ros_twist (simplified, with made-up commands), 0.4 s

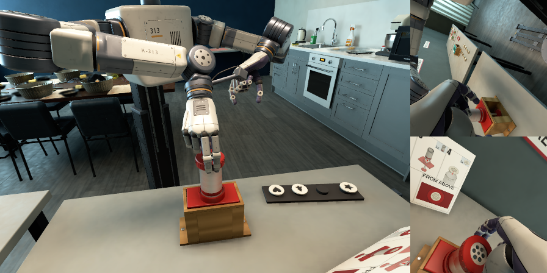R 553 -182 236, 2 1 -100, 77 -64 1, 63, tips 10 8 124, 25 85 125, 7 87 125, -10 43 56, -22 42 51. L 466 51 301, 35 -28 -89, 64 77 0, 39, tips 15 -10 124, 15 -84 125, 6 -44 74, -10 -40 66, -22 -39 60. Base. Camera 874 -459 509, -69 56 -46, 66 75 -6

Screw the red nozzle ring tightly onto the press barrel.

right_twist: {linear: {x: 0.002, y: -0.001, z: 0.014}, angular: {x: 0.00, y: 0.00, z: 0.00}}
right_gripper: {position: 0.092}
right_thumb: {thumb_x: 0.009, thumb_y: -0.035, thumb_z: 0.000}
right_index: {index_x: -0.002, index_y: 0.036, index_z: 0.000}
right_middle: {middle_x: -0.002, middle_y: 0.030, middle_z: 0.000}
right_ring: {ring_x: 0.000, ring_y: -0.009, ring_z: 0.014}
right_little: {little_x: -0.001, little_y: -0.001, little_z: 0.010}
left_twist: {linear: {x: 0.000, y: 0.000, z: 0.000}, angular: {x: 0.00, y: 0.00, z: 0.00}}
left_gripper: {position: 0.039}
left_thumb: {thumb_x: 0.000, thumb_y: 0.000, thumb_z: 0.000}
left_index: {index_x: 0.000, index_y: 0.000, index_z: 0.000}
left_middle: {middle_x: 0.000, middle_y: 0.000, middle_z: 0.000}
left_ring: {ring_x: 0.000, ring_y: 0.000, ring_z: 0.000}
left_little: {little_x: 0.000, little_y: 0.000, little_z: 0.000}
cmd_vel: {linear: {x: 0.000, y: 0.000}, angular: {z: 0.000}}
